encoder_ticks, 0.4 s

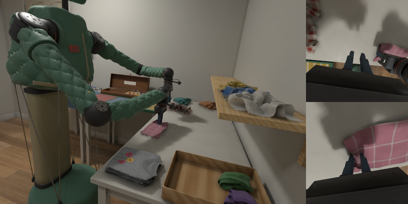R joints 51 8 -75 90 -129 98 78, 667 188 793, 0 -2 -100, -7 -100 2, 20. L joints 39 63 -49 117 -113 81 45, 680 355 917, 17 -14 -98, -2 -99 14, 20. Torso joints 751. Base. Camera 931 -849 1213, -29 92 -25, 94 32 8
2629,2142,1199,3077,578,3160,2938,20,2497,2764,1489,3380,762,2970,2560,20,751,0,0,2048

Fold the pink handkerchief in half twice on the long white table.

2626,2150,1199,3083,578,3157,2936,10,2497,2764,1489,3380,762,2971,2560,20,751,0,0,2048
